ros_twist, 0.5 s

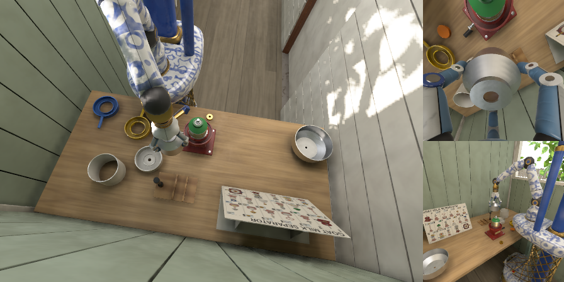R 434 183 272, 1 0 -100, 92 40 0, 93, tips 0 -59 147, 46 26 147, -45 25 147. Base. Camera 693 341 942, -39 -1 -92, -16 98 6

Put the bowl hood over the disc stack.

twist: {linear: {x: -0.185, y: 0.111, z: 0.017}, angular: {x: 0.00, y: 0.00, z: 0.00}}
gripper: {position: 0.078}
thumb: {thumb_x: 0.000, thumb_y: 0.000, thumb_z: 0.000}
index: {index_x: 0.000, index_y: 0.000, index_z: 0.000}
middle: {middle_x: 0.000, middle_y: 0.000, middle_z: 0.000}
cmd_vel: {linear: {x: 0.000, y: 0.000}, angular: {z: 0.000}}
